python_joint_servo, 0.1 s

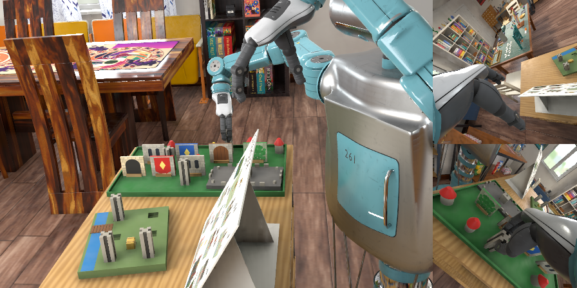R joints 92 116 -104 71 134 -87 -114, 162 -639 70, 0 0 -100, 49 87 0, 21, tips 15 30 124, 21 65 125, 4 66 125. L joints 132 24 -64 94 88 -115 69, 433 99 475, 0 0 -100, -100 0 0, 96, tips 15 12 123, 21 -106 124, 4 -106 125. Torso joints 279. Base. Camera 859 812 734, -38 -84 -40, -89 44 -8
right.servo_j([1.609, 2.033, -1.811, 1.239, 2.344, -1.512, -1.998])
right.gripper.move(0.021)
right.move_thumb(0.015, 0.030, 0.124)
right.move_index(0.021, 0.065, 0.125)
right.move_middle(0.004, 0.066, 0.125)
left.servo_j([2.301, 0.416, -1.110, 1.640, 1.539, -2.010, 1.203])
left.gripper.move(0.096)
left.move_thumb(0.015, 0.012, 0.123)
left.move_index(0.021, -0.106, 0.124)
left.move_middle(0.004, -0.106, 0.125)
torso.move(0.279)
base.move(0.000, 0.000, 0.000)

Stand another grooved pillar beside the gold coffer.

right.servo_j([1.596, 2.043, -1.773, 1.251, 2.337, -1.530, -1.979])
right.gripper.move(0.006)
right.move_thumb(0.016, 0.039, 0.121)
right.move_index(0.021, 0.058, 0.124)
right.move_middle(0.004, 0.063, 0.124)
